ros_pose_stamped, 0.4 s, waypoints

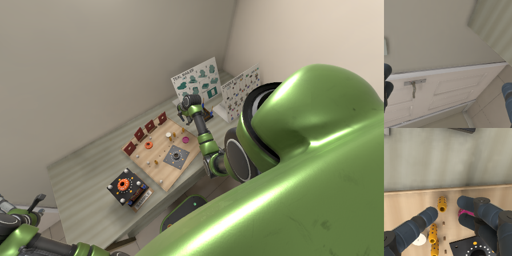R 542 -366 119, -7 -2 -100, -96 -26 7, 23, tips 0 -21 145, 12 19 147, -12 20 146. L 524 427 301, 80 37 -47, -43 -20 -88, 126, tips 0 75 145, 12 -74 147, -12 -74 147. Base. Head -40 57. Camera 87 -44 901, 42 -34 -84, -64 -77 0
right_pose: {position: {x: 0.5417, y: -0.3656, z: 0.1191}, orientation: {x: 0.792, y: -0.609, z: -0.021, w: 0.029}}
right_gripper: {position: 0.0231}
right_thumb: {thumb_x: 0.0000, thumb_y: -0.0208, thumb_z: 0.1454}
right_index: {index_x: 0.0115, index_y: 0.0193, index_z: 0.1467}
right_middle: {middle_x: -0.0115, middle_y: 0.0196, middle_z: 0.1463}
left_pose: {position: {x: 0.5239, y: 0.4270, z: 0.3009}, orientation: {x: -0.722, y: 0.464, z: -0.277, w: 0.432}}
left_gripper: {position: 0.1261}
left_thumb: {thumb_x: 0.0000, thumb_y: 0.0752, thumb_z: 0.1454}
left_index: {index_x: 0.0115, index_y: -0.0741, index_z: 0.1465}
left_middle: {middle_x: -0.0115, middle_y: -0.0741, middle_z: 0.1465}
base: {forward: 0.0000, left: 0.0000, turn_left: 0.000}
head: {pan: -0.690, tilt: 1.000}

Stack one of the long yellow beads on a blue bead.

right_pose: {position: {x: 0.5459, y: -0.3392, z: 0.0882}, orientation: {x: 0.793, y: -0.609, z: -0.020, w: 0.026}}
right_gripper: {position: 0.0233}
right_thumb: {thumb_x: 0.0000, thumb_y: -0.0211, thumb_z: 0.1450}
right_index: {index_x: 0.0115, index_y: 0.0201, index_z: 0.1463}
right_middle: {middle_x: -0.0115, middle_y: 0.0206, middle_z: 0.1469}
left_pose: {position: {x: 0.5240, y: 0.4267, z: 0.3010}, orientation: {x: -0.722, y: 0.464, z: -0.277, w: 0.432}}
base: {forward: -0.0001, left: 0.0000, turn_left: 0.000}
head: {pan: -0.687, tilt: 0.997}
